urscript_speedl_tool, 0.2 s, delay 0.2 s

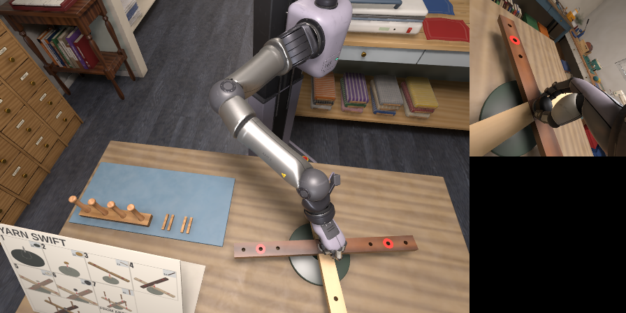R 202 662 177, 0 100 2, 50 2 -86, 24, tips 12 22 104, 21 58 105, 5 60 104, -9 34 50. Base. Camera 756, -4 83 56, 100 5 0

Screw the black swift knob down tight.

speedl(in_tool([-0.001, 0.001, -0.001, 0.01, 0.01, 1.93]), a=5)
rq_move(223)
set_thumb([0.000, -0.019, 0.008])
set_index([0.000, 0.006, 0.003])
set_middle([0.001, 0.006, 0.003])
set_ring([0.000, 0.003, -0.006])
set_base([0.000, 0.000, 0.00])
